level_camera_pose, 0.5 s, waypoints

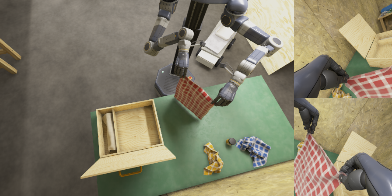R 222 854 513, 3 93 -36, -19 -35 -92, 0, tips 15 48 122, 21 57 126, 3 54 124, -12 47 120, -28 52 109. L 389 854 334, -27 93 -23, 49 34 80, 0, tips 13 -47 124, 22 -53 126, 4 -52 127, -12 -43 120, -28 -49 109. Base. Camera 2060, 0 92 39, 100 0 0
R555713378503593464481465408000t500500500i500500500m500500500r500500500l500500500 L597714333473593477549534580000t500500500i500500500m500500500r500500500l500500500 B500500500

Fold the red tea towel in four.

Rt504525486i499481492m501492496r500501500 Lt506465482i496525488m501512494l500499500 B551588333
